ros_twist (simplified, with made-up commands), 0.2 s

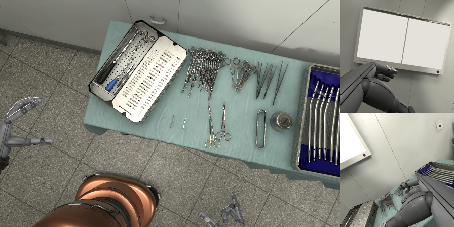R 374 -409 359, 65 70 -30, 71 -70 -9, 60, tips 13 -10 103, 13 88 104, 5 36 64, -8 34 56. L 482 42 467, 49 -80 -35, -85 -36 -37, 81, tips 13 10 103, 18 -89 104, 3 -89 105, -11 -90 102. Camera 500 -255 1072, 11 3 -99, 22 -98 0

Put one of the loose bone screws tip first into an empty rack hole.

right_twist: {linear: {x: 0.026, y: 0.016, z: -0.041}, angular: {x: 0.08, y: 0.24, z: -0.05}}
right_gripper: {position: 0.045}
right_thumb: {thumb_x: 0.001, thumb_y: 0.060, thumb_z: -0.020}
right_index: {index_x: 0.000, index_y: -0.057, index_z: -0.025}
right_middle: {middle_x: 0.000, middle_y: 0.000, middle_z: 0.000}
right_ring: {ring_x: 0.000, ring_y: 0.000, ring_z: 0.000}
left_twist: {linear: {x: 0.006, y: 0.021, z: -0.002}, angular: {x: 0.00, y: 0.00, z: 0.04}}
left_gripper: {position: 0.081}
left_thumb: {thumb_x: 0.000, thumb_y: 0.000, thumb_z: 0.000}
left_index: {index_x: 0.000, index_y: 0.000, index_z: 0.000}
left_middle: {middle_x: 0.000, middle_y: 0.000, middle_z: 0.000}
left_ring: {ring_x: 0.000, ring_y: 0.000, ring_z: 0.000}
